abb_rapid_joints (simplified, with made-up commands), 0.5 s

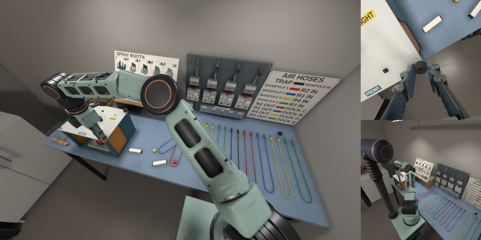R joints -47 62 57 58 -48 81 109, 232 607 213, -1 -1 -100, -26 -96 1, 25. Torso joints 435. Base. Head 15 49. Camera -5 156 729, 64 18 -75, 27 -96 0
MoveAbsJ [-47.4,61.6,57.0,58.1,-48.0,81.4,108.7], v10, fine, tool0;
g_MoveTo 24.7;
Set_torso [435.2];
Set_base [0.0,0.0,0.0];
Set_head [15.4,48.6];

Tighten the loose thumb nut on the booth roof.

MoveAbsJ [-47.2,61.3,56.8,58.8,-48.2,81.0,109.5], v10, fine, tool0;
g_MoveTo 35.8;
Set_base [-0.2,-0.1,0.0];
